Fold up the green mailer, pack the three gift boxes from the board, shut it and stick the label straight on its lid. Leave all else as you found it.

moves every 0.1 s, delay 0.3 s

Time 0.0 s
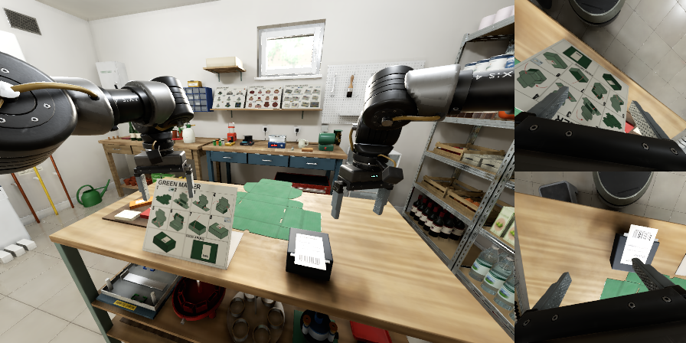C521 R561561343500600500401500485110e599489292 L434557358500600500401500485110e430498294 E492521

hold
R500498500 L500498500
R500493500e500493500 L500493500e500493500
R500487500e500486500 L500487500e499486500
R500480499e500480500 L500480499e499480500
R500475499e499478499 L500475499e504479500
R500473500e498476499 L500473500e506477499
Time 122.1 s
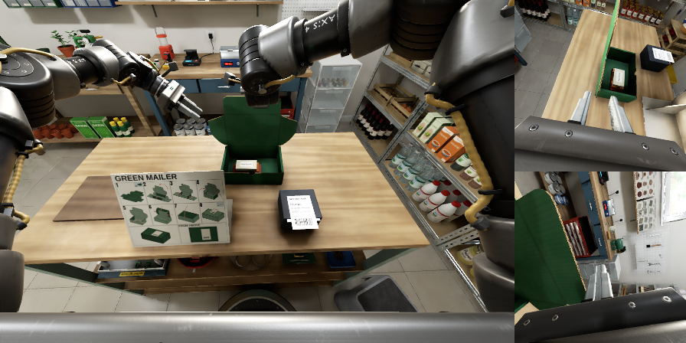C549 R500556401501534594500406534000e547498316 L444581396572569499499499400033e397525322 E500549

R499499499
R499499499 L501499499
hold
hold
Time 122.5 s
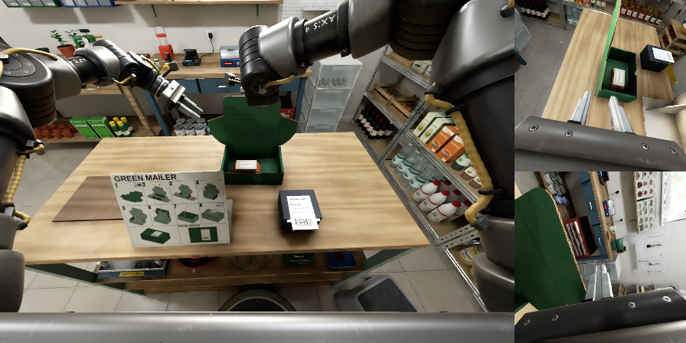C549 R500556401501534594500406534000e547498315 L444582395572569499499499400033e397525322 E500549

hold
hold
R499510499500501500500
R498520498500502500500
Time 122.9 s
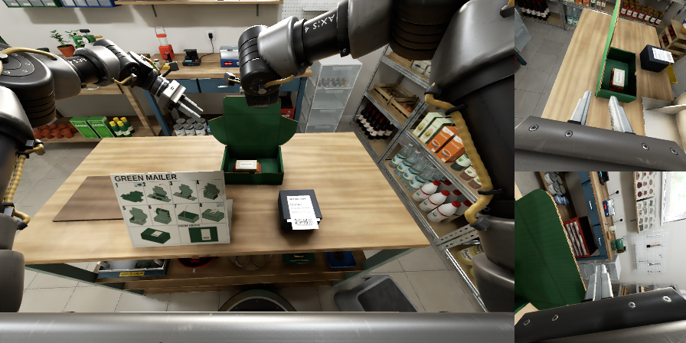C549 R500556401501534594500406534000e547498315 L444581395572569499499499400033e397525322 E500549

R498520495
R500511491
R500506485
R500507481
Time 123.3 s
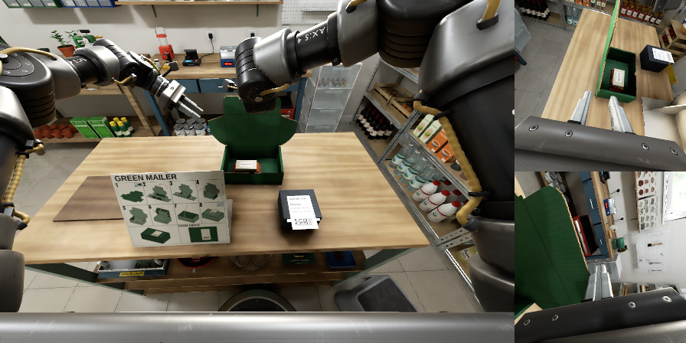C549 R499561400502535594500406535000e545500317 L444581395572569499499499400033e397525322 E500549

R500508482
R500509485
R500510487
R500511486
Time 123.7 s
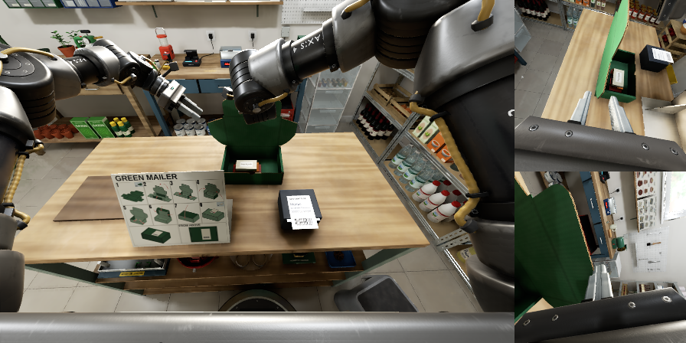C549 R499563395502533594500406533000e543500317 L444581396572569499499499400033e397525322 E500549

R499514482
R499518479
R499525479e481505497
R499530481e474503493
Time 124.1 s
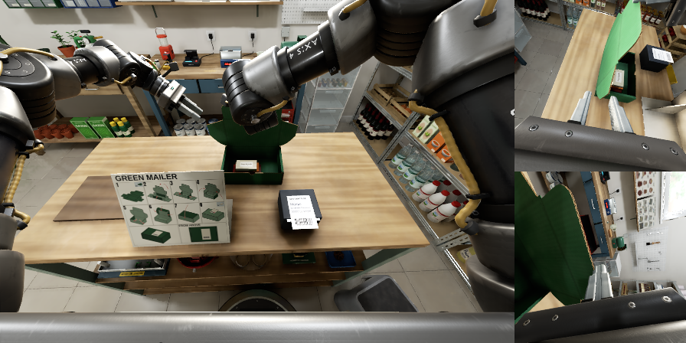C549 R499564388502533594500406533000e541499316 L444581396572569499499499400033e397525322 E500549

R499533487e475509496
R499532492e481516502
R499531498
R500529502
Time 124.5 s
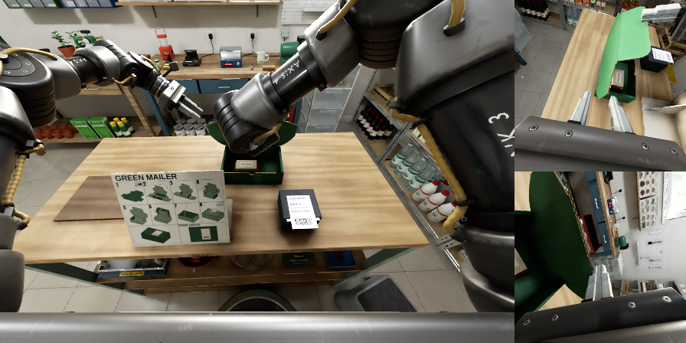C549 R498572378502533594500406533000e533500313 L444581396572569499499499400033e397525322 E500549

R500520504
R500511503
hold
hold
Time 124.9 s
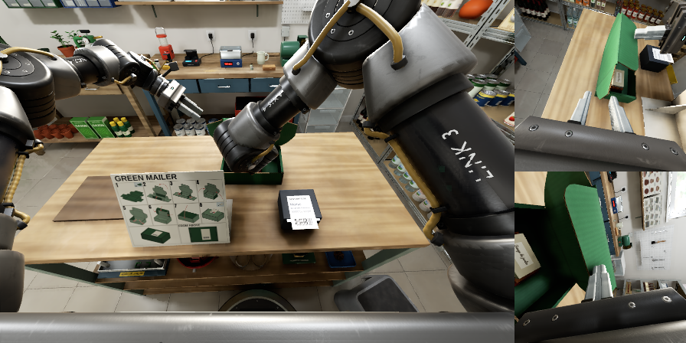C549 R498583377502534594500406534000e528507315 L444581396572569499499499400033e397525322 E500549

hold
R505485499
R512469497
R524461492e524462487
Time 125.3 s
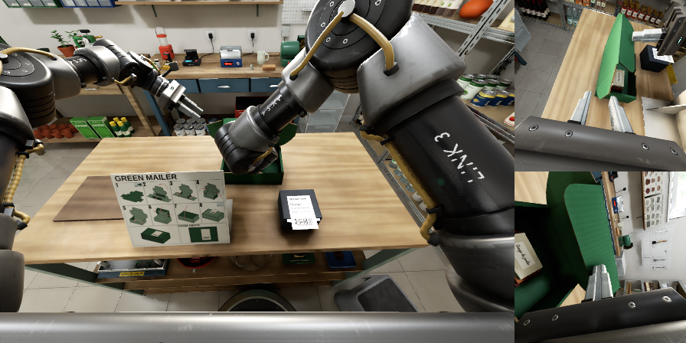C549 R499585378502534594500406534000e527509316 L444581395572569499499499400033e397525322 E500549

R533465488498500501533e526456480
R535473495491497506500e557455483
R531479505483493511500e598467492
R529487514477490515500
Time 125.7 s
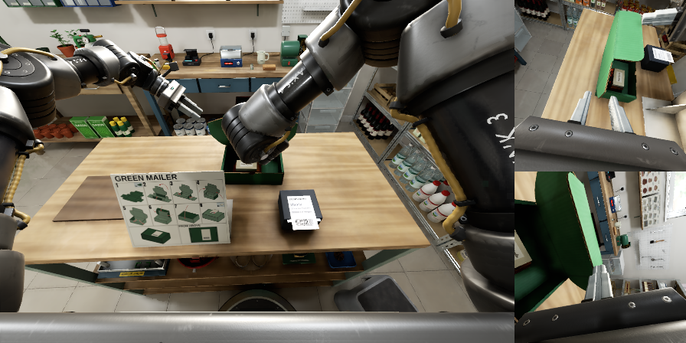C549 R505573375502534594500406534000e534499313 L444582395572569499499499400033e397525322 E500549

R528495519474487518500
R527502521471485521500
R526505520470484522500
R527511518469484522500
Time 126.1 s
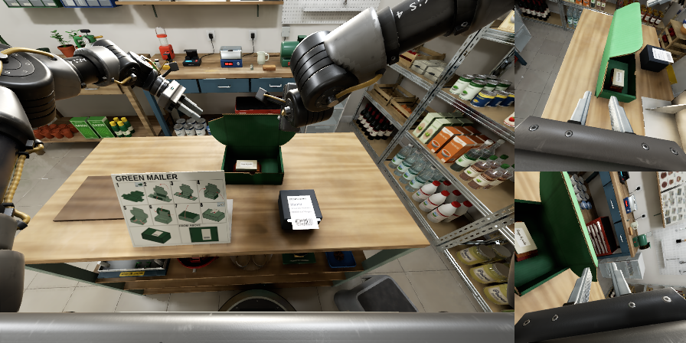C549 R516566377490552585509415553033e567486309 L444581396572569499499499400033e397525322 E500549

R528518518468484521500
R529527518469485521500
R530535518470486520500
R525532513476488516500
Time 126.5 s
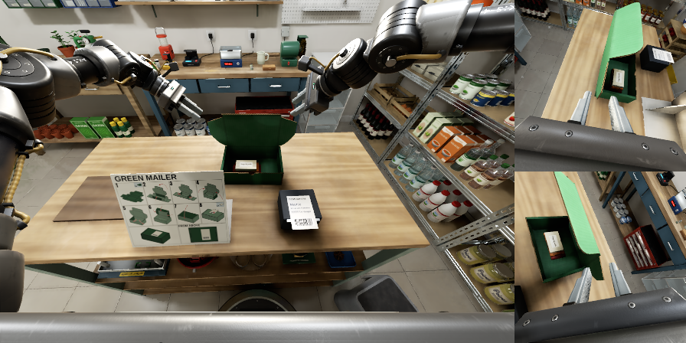C549 R527568385457574552515449585033e602501308 L444581395572570499499499400033e396525322 E500549

R513519506486493509500
hold
hold
hold
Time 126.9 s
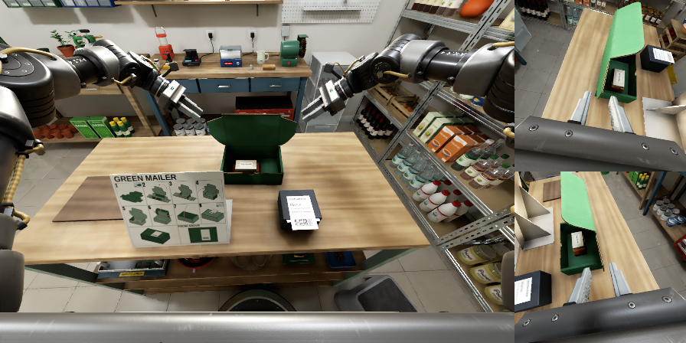C549 R539580391430571510505491599033e603521317 L444582395572570499499499400033e396525321 E500549

R501500500
hold
hold
hold
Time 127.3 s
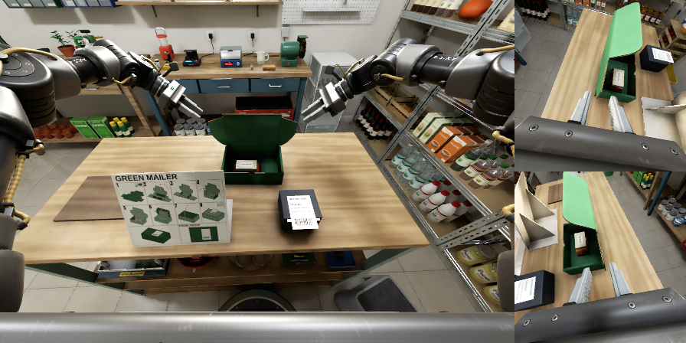C549 R540582392429570506503495600033e602523319 L444581396572569499499499400033e397525322 E500549

R499499499
hold
R499500500
hold
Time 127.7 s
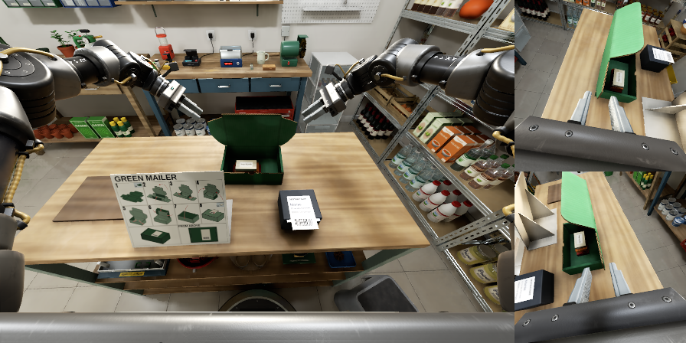C549 R540582392429570506503495600033e602523318 L444582395572569499499499400033e397525322 E500549

hold
hold
R490510501500500500496 L511511497502500500496
R481521503499499500489 L521521496503499500489
R476525504 L524525497503499500500
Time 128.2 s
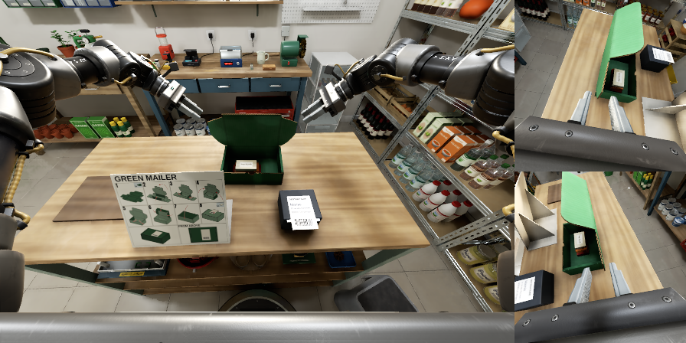C549 R539582392429570506503495600033e602523319 L444582395572569499499499400033e397525322 E500549

R479522504499500501500 L520521499503499500500
R483517502 L517517499
R487513500500501500478 L515513499501499500478
R492507498500503500500 L509507499500497500500
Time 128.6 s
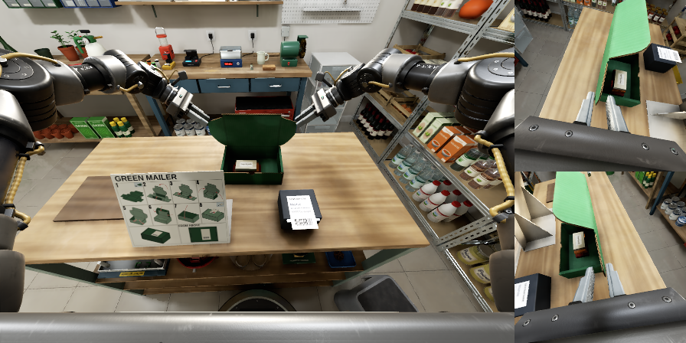C549 R533588393429570504502496600022e597527322 L451588394572570501500502400022e395527322 E500549

R497503498500507500500 L503503498500493499500
R497502495500516501500 L502502496500484499500
R497502493500525501500 L502502493500475499500
R495502491500530501500e533500483 L503502491500470498500
